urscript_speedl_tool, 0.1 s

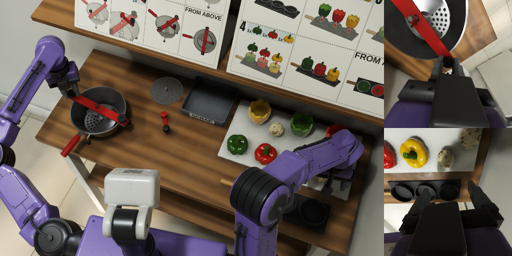R 328 1159 478, 0 100 0, 97 0 -22, 94. L -444 1151 803, 0 100 0, -96 0 -27, 25. Base. Camera 1268, -4 87 50, 100 4 0

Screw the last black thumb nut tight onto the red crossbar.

speedl(in_tool([0.000, 0.000, 0.000, 0.00, 0.00, 0.00]), a=5) # right
rq_move(0) # right
speedl(in_tool([0.001, 0.007, -0.002, -0.01, 0.08, 2.17]), a=5) # left
rq_move(255) # left
set_base([0.000, 0.000, 0.00])
